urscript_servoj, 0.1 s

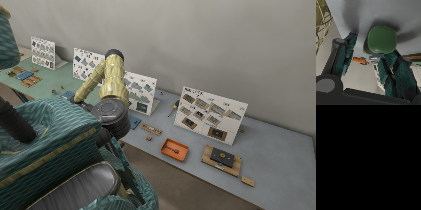R joints 90 33 48 92 117 96 27, 560 -267 33, -75 -32 -58, 40 -92 0, 50. Torso joints 815. Base. Camera -353 -112 976, 55 -44 -71, -65 -76 -3
servoj([1.5669, 0.5763, 0.8453, 1.6038, 2.0457, 1.6811, 0.4630])
rq_move(141)
set_torso([0.815])
set_base([0.000, 0.000, 0.0000])

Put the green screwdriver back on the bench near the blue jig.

servoj([1.5674, 0.5773, 0.8454, 1.6050, 2.0455, 1.6803, 0.4632])
set_base([0.000, 0.000, -0.0002])
